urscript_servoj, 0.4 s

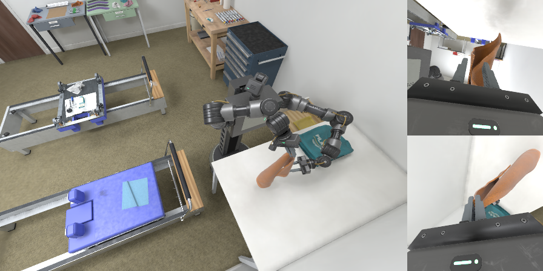R joints 153 24 -105 101 -59 28 59, 509 -78 1324, 53 36 -77, -64 -42 -64, 3. L joints 95 39 -109 99 -18 45 66, 494 67 984, -30 -86 -41, 94 -33 -1, 34. Torso joints 673. Base. Camera 705 -607 2081, -51 18 -84, 36 93 -2
servoj([2.6697, 0.4185, -1.8375, 1.7578, -1.0224, 0.4926, 1.0234]) # right
rq_move(248) # right
servoj([1.6563, 0.6847, -1.8937, 1.7275, -0.3164, 0.7879, 1.1511]) # left
rq_move(176) # left
set_torso([0.673])
set_base([0.000, 0.000, 0.0000])

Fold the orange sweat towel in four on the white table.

servoj([2.6484, 0.4565, -1.8610, 1.7354, -0.9441, 0.5522, 0.8777]) # right
rq_move(245) # right
servoj([1.6266, 0.6409, -1.8726, 1.6554, -0.2885, 0.8881, 1.1301]) # left
set_base([0.000, 0.000, -0.0003])
